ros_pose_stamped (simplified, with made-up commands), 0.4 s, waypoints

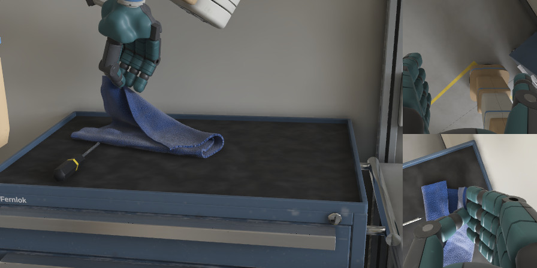R 549 -597 129, 36 -2 -93, 38 -91 16, 0, tips 0 -12 179, 43 5 183, 14 5 183, -14 5 183, -43 5 183. L 653 241 98, 0 0 -100, 0 -100 0, 156, tips 0 97 180, 43 -93 183, 14 -93 183, -14 -93 183, -43 -93 183. Camera -586 -41 407, 79 -53 -32, -57 -82 -3
right_pose: {position: {x: 0.5490, y: -0.5971, z: 0.1289}, orientation: {x: 0.961, y: 0.204, z: 0.178, w: 0.047}}
right_gripper: {position: 0.0000}
right_thumb: {thumb_x: 0.0000, thumb_y: -0.0119, thumb_z: 0.1794}
right_index: {index_x: 0.0427, index_y: 0.0047, index_z: 0.1832}
right_middle: {middle_x: 0.0142, middle_y: 0.0048, middle_z: 0.1833}
right_ring: {ring_x: -0.0142, ring_y: 0.0047, ring_z: 0.1832}
right_little: {little_x: -0.0427, little_y: 0.0047, little_z: 0.1832}
left_pose: {position: {x: 0.6526, y: 0.2409, z: 0.0980}, orientation: {x: -1.000, y: 0.000, z: 0.001, w: 0.001}}
left_gripper: {position: 0.1564}
left_thumb: {thumb_x: 0.0000, thumb_y: 0.0966, thumb_z: 0.1802}
left_index: {index_x: 0.0427, index_y: -0.0934, index_z: 0.1834}
left_middle: {middle_x: 0.0142, middle_y: -0.0934, middle_z: 0.1834}
left_ring: {ring_x: -0.0142, ring_y: -0.0934, ring_z: 0.1834}
left_little: {little_x: -0.0427, little_y: -0.0934, little_z: 0.1834}

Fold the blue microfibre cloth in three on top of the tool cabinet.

right_pose: {position: {x: 0.5347, y: -0.5693, z: 0.1088}, orientation: {x: 0.968, y: 0.218, z: 0.119, w: 0.027}}
right_thumb: {thumb_x: 0.0000, thumb_y: 0.0157, thumb_z: 0.1640}
right_index: {index_x: 0.0427, index_y: -0.0069, index_z: 0.1778}
right_middle: {middle_x: 0.0142, middle_y: -0.0068, middle_z: 0.1778}
right_ring: {ring_x: -0.0142, ring_y: -0.0069, ring_z: 0.1777}
right_little: {little_x: -0.0427, little_y: -0.0069, little_z: 0.1777}
left_pose: {position: {x: 0.6527, y: 0.2410, z: 0.0976}, orientation: {x: -1.000, y: 0.000, z: 0.001, w: 0.001}}
